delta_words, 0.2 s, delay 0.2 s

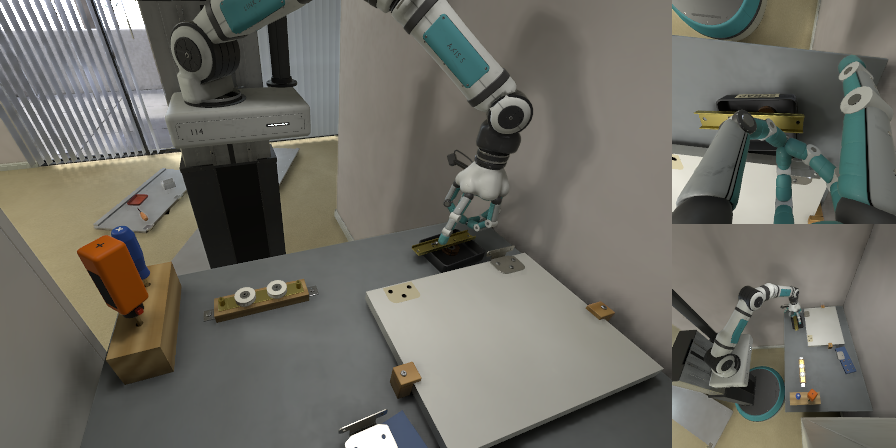R 306 423 579, -5 100 -2, 86 3 -50, 4, tips 0 -9 132, 94 -30 143, 6 7 132, -7 9 132, -94 -31 142. Camera 493, 1 59 81, 100 -1 0

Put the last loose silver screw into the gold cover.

R left 16 down 8 near 6 tipnear 3 cw 32 tipleft 1 close 4t500503498i501500500m499499499r502498498l500500500
